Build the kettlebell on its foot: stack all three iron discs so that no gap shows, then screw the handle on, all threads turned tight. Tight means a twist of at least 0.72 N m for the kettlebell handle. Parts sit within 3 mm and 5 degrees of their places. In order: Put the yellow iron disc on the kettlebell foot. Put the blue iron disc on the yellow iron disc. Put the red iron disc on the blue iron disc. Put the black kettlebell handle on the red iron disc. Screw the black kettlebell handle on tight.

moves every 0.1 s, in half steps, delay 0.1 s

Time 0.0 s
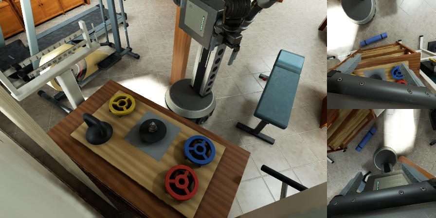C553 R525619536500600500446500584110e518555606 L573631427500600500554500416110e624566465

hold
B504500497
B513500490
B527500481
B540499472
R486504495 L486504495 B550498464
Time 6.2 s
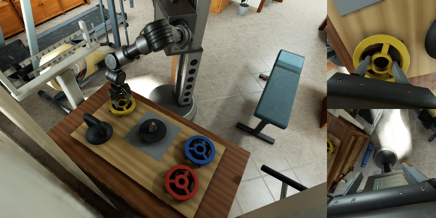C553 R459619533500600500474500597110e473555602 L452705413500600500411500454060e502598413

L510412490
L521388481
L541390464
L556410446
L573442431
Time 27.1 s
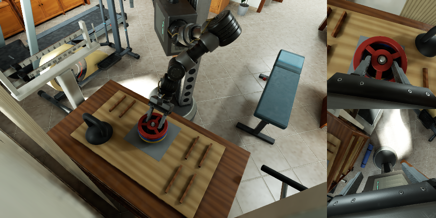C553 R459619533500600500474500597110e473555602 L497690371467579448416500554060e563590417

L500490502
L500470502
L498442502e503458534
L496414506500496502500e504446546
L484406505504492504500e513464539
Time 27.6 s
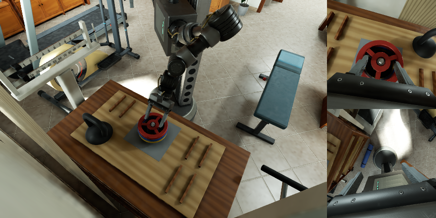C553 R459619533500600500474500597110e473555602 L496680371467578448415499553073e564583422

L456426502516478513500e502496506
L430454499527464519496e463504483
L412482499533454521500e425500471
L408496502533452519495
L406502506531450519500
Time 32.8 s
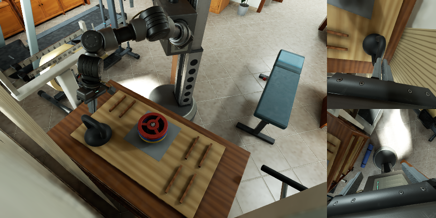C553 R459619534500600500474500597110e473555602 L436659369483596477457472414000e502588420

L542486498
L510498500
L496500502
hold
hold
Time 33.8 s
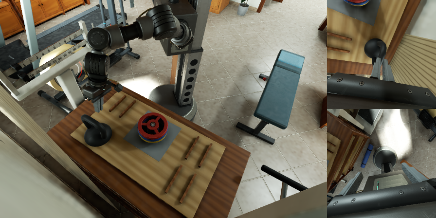C553 R459619534500600500474500597110e473555602 L437661369483596478457472414015e504588419

L452548506500516500538
L466532507498512500500
L482516505
L494504502
hold
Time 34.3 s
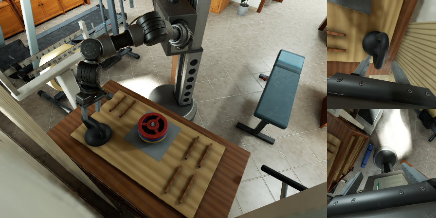C553 R459619534500600500474500597110e473555602 L428670370481596479449472419060e495595419

hold
hold
L496522494
L490544488
L487558485
L488560488
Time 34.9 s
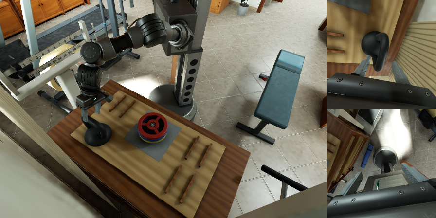C553 R459619534500600500474500597110e473555602 L427674369481596479449472419060e494597418

L490558490
L492548492500500500460
L494528496500502502460
L498510498500502502460
L500500500500500500460
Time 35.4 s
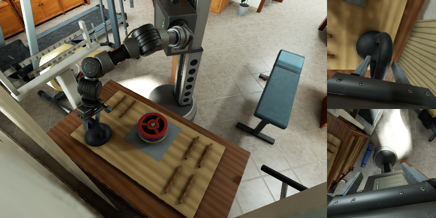C553 R459619533500600500474500597110e473555602 L425687366481596479449472419055e490605415

L500498500500500500460
hold
hold
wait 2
L500474500
L500444500
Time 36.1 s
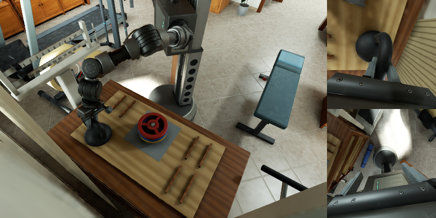C553 R459619533500600500474500597110e473555602 L425687366481596480448472419028e490605415

L504406502500498500500
L516384505498494500500
L538380505498488502500
L562394504498482502500
L590422503500476500500
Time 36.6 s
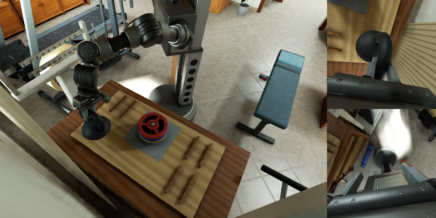C553 R459619533500600500474500597110e473555602 L428667366482596479451473417028e493595420

L608446502500472500500
L618470503500468500500
L624484505500466500500
L624492505500466500500
L624494505500466500500
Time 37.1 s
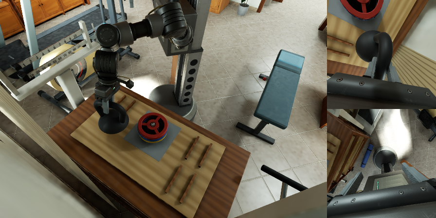C553 R459619533500600500474500597110e473555602 L453656366488596475473472408028e516585418

L622496505500466500500e602496492
L622496507500466500500e596490504
L616494506500468500500e585482517
L608494508500470500500e577486519
L584494507500476500500e559492514
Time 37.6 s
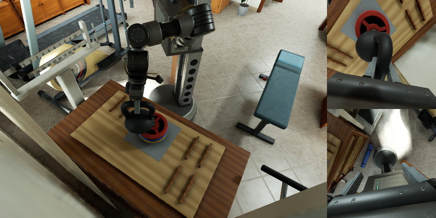C553 R459619533500600500474500597110e473555602 L483656367495596472500472404028e541583417

L562494504500482500500e542492514
L532494503500490500500e518490511
Le504494506
L500494504
hold
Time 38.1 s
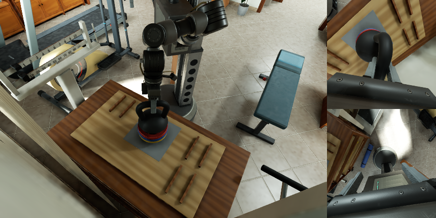C553 R459619533500600500474500597110e473555602 L497656368499596472513472405028e550582419

hold
hold
hold
L500492504
hold
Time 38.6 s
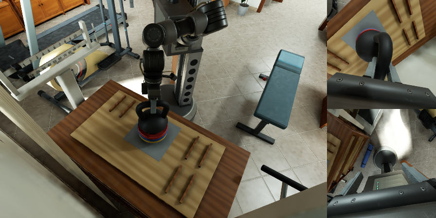C553 R459619533500600500474500597110e473555602 L497656368499596472513472405028e550582419

L502492504
hold
hold
hold
L498510504
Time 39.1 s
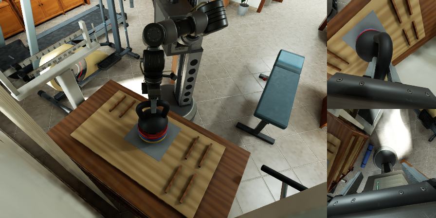C553 R459619533500600500474500597110e473555602 L497656368499596472513472405028e550582419

L496524504
L498526502
L500520502
L500514502
L500510504500502500500
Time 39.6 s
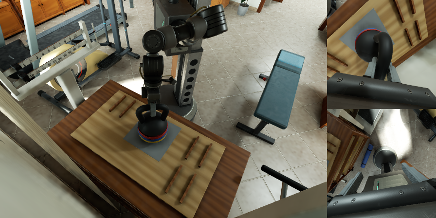C553 R459619533500600500474500597110e473555602 L496662368499596472513473405028e550585417

L500506504500512500500
L498498504500526500500
L496498504502550500500
L494498504502572500500e536508503
L494498506502584500500
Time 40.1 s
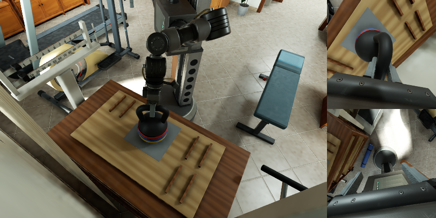C553 R459619533500600500474500597110e473555602 L496663368490596473483472406028e556587417

L494498508502584500500
L496498510502584500500
L496498510502580500500
L498498508502554500500
hold
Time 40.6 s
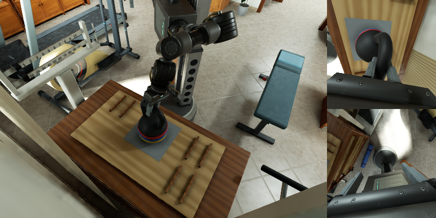C553 R459619533500600500474500597110e473555602 L494663369476596484430472434028e561589417

L500498506
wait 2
L500502506500500500532
L500500506
hold
L502496506504500496500
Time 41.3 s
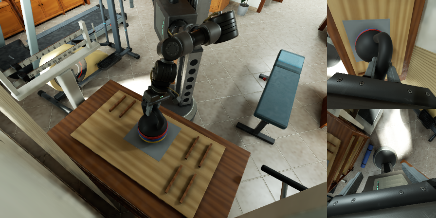C553 R459619533500600500474500597110e473555602 L494664369476596486427472438042e562589417

L510482504513498478500
L516466505524498457500
L508452506524498457500e351444520
L496438506515500477500e397462524
L506442510504500494460e467472525
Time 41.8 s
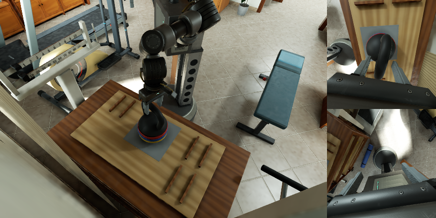C553 R458620533500600500474500597110e473555602 L496655370500600500424500435060e538579421

L527454515500500500460
L541476524500500500460
L543494530
L537516521500500498460
L528536505500502500470
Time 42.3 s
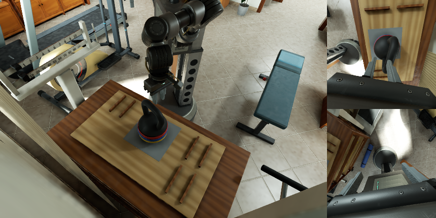C553 R459619533500600500474500597110e473555602 L504649375500600500424500435022e543575425

L519546483502506500500
L513546462502506500500
L500534448500506500500
L482518437498506500500
L460504442498506500500
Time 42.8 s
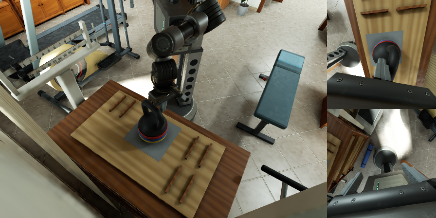C553 R459619533500600500474500597110e473555602 L507659368499600500421500438000e546581420

L436500453498506500500
L419500479500508500500
L416502511500508500500
L430500545500506500500
L455498574498506500500
